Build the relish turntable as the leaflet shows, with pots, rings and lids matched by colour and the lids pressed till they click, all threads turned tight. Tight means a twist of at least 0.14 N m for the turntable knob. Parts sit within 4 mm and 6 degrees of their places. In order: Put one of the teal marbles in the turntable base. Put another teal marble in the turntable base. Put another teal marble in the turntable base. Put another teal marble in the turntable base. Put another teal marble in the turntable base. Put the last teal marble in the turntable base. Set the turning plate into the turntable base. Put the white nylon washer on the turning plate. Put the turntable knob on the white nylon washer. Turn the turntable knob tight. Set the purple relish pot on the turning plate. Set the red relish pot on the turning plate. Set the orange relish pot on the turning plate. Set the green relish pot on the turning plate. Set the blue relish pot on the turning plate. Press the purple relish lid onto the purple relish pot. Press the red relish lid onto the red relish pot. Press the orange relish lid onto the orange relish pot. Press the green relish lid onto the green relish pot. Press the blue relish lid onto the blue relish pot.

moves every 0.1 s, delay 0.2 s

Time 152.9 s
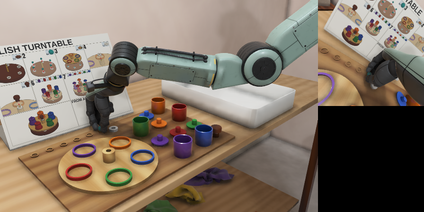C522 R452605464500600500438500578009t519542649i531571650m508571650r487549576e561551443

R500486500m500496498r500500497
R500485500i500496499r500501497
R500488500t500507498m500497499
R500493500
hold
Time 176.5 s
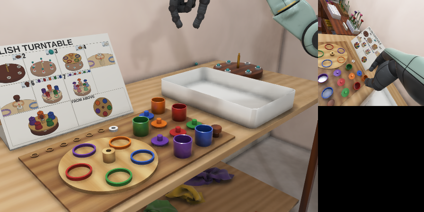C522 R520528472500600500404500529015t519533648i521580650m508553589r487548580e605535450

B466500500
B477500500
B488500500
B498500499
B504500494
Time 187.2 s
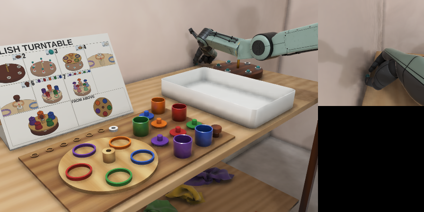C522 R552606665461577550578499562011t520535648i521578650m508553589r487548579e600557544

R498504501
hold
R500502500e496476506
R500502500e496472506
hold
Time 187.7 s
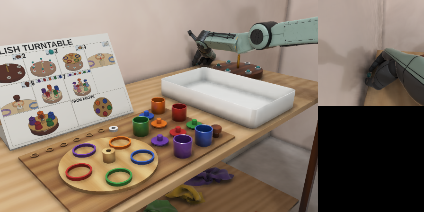C522 R551608666461577550578499562012t519534649i521579650m508553589r487548580e598547547

hold
hold
hold
Re499493502
hold
Ri499500499e499497502
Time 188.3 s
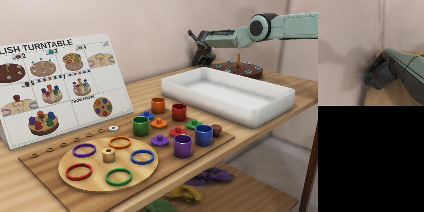C522 R551608666461577550578499562012t519534649i521579650m508553589r487548580e597542548

Ri499499499e499502501
R500502500e499503501
Rt500499500
hold
hold
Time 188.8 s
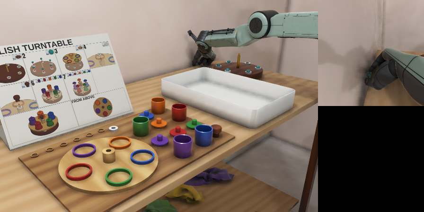C522 R551608666461577550578499562012t519534649i520578650m508553589r487548580e597541548

R499502502501500501500t501500500i499501500
R499503502502501502500t500504499i500498499m500500499r500500498
R499503502t502508499i501494499m500499496r500500496
hold
R500504502m500500496r500500496
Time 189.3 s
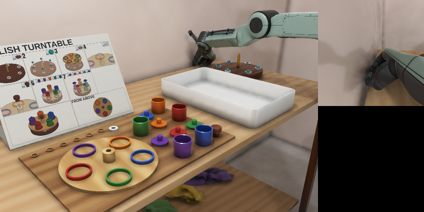C522 R550608666460576551579500562010t517535648i521576649m508552588r487548578e597541548

R500504502501500500500t503497501i499505502m500500503r500500503
R500505503t504497501i499506502m500500503
R500505503501501500500i499507502
Rt505497501m499501502
Ri500503500
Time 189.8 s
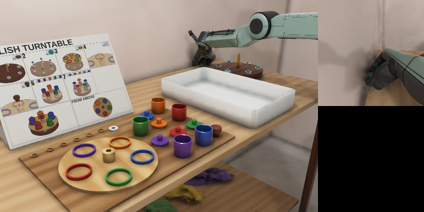C522 R551608666459575552578500562011t517535648i520577650m508552588r487548579e597542548

Rt507498501
Ri500501499
Rt508499501
R498504501i500499500
Rt509499501i500498500
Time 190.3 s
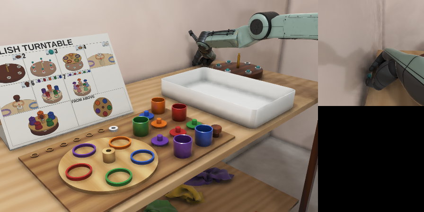C522 R551608667459575552579500562014t516534648i520581650m508553590r487548579e597542548

hold
Rt510499501
hold
Rt511499501
hold
Rt511499500
R499504502 B501500500
Rt512499500
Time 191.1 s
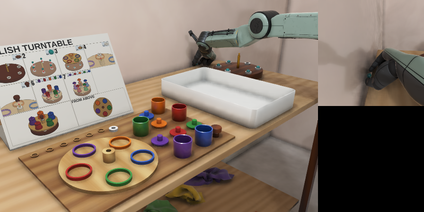C522 R551608666459575551578500562013t518534648i521579650m507553590r487548579e597541548

hold
hold
R499502502500500500500t512500501
hold
R499503500500501499500t514501501
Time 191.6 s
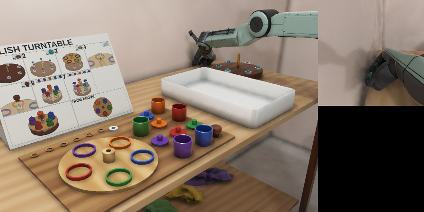C522 R551608667459576551578500563014t517533648i520579650m507553590r487548579e597540549

R499503499499501498500t516503500
R500503499499501498500t516503500
R499497502500501498500t512502500
R500495502499502498500
R501493500499502498500e499524496
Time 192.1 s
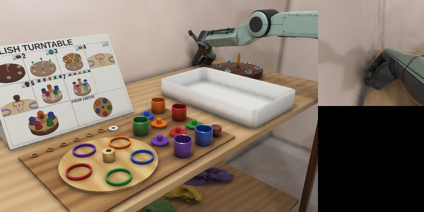C522 R552608666462578550578498562014t521533649i521579650m507553590r487548579e597541548

R501492498499502497500t511503500e499521496
R501492496498502497500e500518495
R501493494497501497500t507502499e501516496
R501493492496500498500
R501494490496500498500t498500500
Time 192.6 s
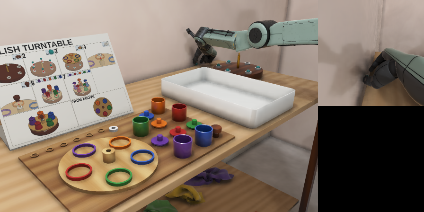C522 R553605665468582547580496561011t530535649i521579650m507553590r487548579e597551546

R501496489496500497500t491499500
R501496490496499498500t490499500
R501497491497499499500t493499500
R501498492497499499500
R500498493497499499500t498499500
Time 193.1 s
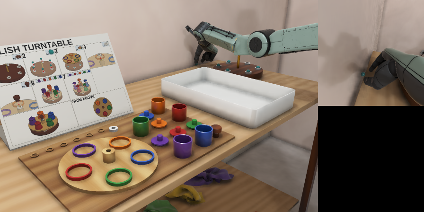C522 R554603659471587541579498561012t521535649i521579650m507553590r487548579e598559543

R500498495498499499500
hold
R500500499
hold
hold
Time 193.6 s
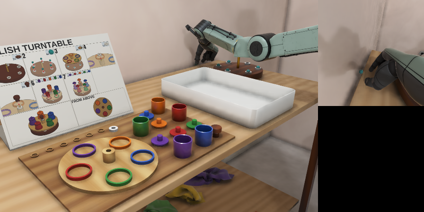C522 R554602657471588538578499562013t519534649i521579650m507553590r487548579e598561543

hold
R501500499 B501500500
R503500497 B503500500
R505501496 B506500500
R505500495 B509500500
R505501495 B509500500
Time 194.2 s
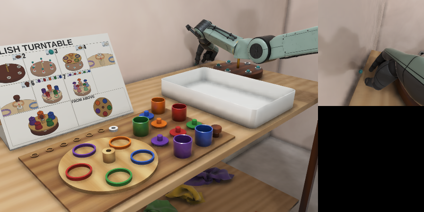C522 R554602656471588538578499562013t519534649i521579650m507553590r487548579e598565543

R504500496 B507500500
R504500496 B505500500
hold
hold
hold
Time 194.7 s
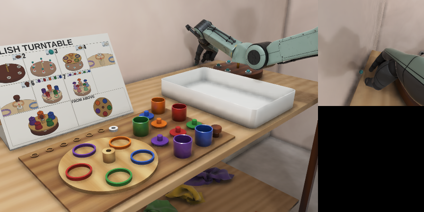C522 R554602657471588538578499562013t519534649i521579650m507553590r487548579e597570544

hold
R500500502501500501500
R499501505502500502500
R498502509503499503500
R498502511504499504500
R498502512504499504500
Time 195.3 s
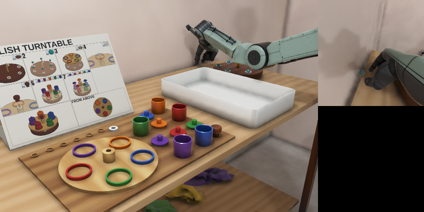C522 R553603658470587539578499563013t519534649i521579650m507553590r487548579e598570544

R497502512504499504500
R497504510503499503500
R498506507503500502500
R499505505
R499505502
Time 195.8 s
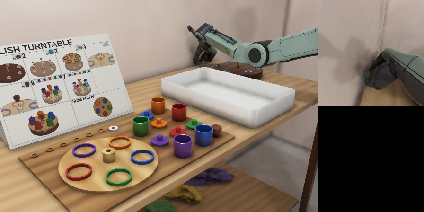C522 R552604664464582543577500564013t519534649i521579650m507553590r487548579e599568545

R499504502
R499506501
R498505501
R498504501
hold
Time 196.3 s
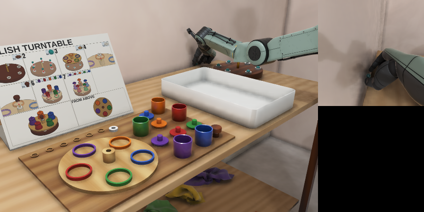C522 R551608666463581545577500564013t519534649i521579650m507553590r487548579e598566546

R500501500
hold
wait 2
R500501501499499501500
R500501501498498502500t500501500i500499500
R500500501
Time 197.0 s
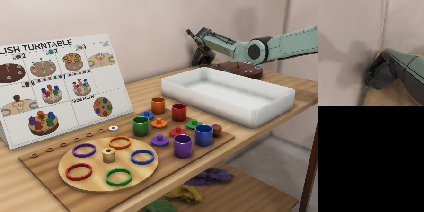C522 R551608666462581544577501564012t519534648i521579650m507553590r487548579e598565547

Rt500505499i500495499m500500498r500500499
Rm501499496r500500496
Rt501506499i501495499
Rt501504499i501496499m500500496r500500496
Ri500498500m500500496r500500497
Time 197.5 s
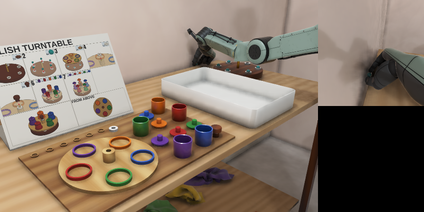C522 R551608666461581543576502565006t519538648i521574649m508552586r487549576e599565547

Rt500501500i499500500m500500496r500501497
R500500500m500500497
Ri500499500
hold
Ri500498500m500500501
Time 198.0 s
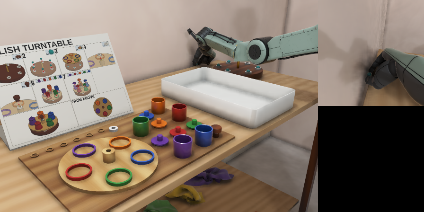C522 R551608666461581543576502565005t520539648i521574649m508552581r487549572e599565547

R501498499t500502500r500500501
R502495498
R505495495499500500500i500498499
R507498492498500499500i500497499
R508499492497500497500t500503499
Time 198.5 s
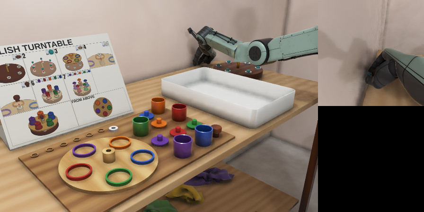C522 R552607665461582543576503565005t519539648i521573650m508552582r487550573e600568546

R508499493496500496500
R508499494495500496500
R508499494494500495500t500502500
R508498494495500495500
R507499494495500495500
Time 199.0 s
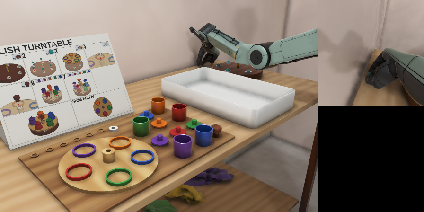C522 R557606661467587536576502565004t519539648i521573650m508552582r487550573e600569546

R507500494494500495500
R508499494494500496500
R508499494495500496500
R508499494495500495500
R508499494495500495500
